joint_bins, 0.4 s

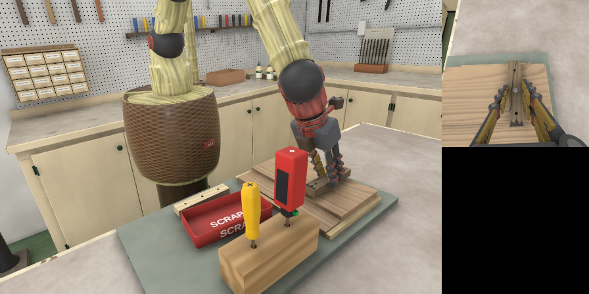R joints 18 41 19 86 42 41 55, 670 -83 88, 14 42 -90, 95 -30 1, 31. Torso joints 405. Base. Camera 821 -686 435, -58 71 -41, 79 61 -7

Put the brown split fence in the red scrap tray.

128 124 127 130 126 131 131 0 128 128 128 128
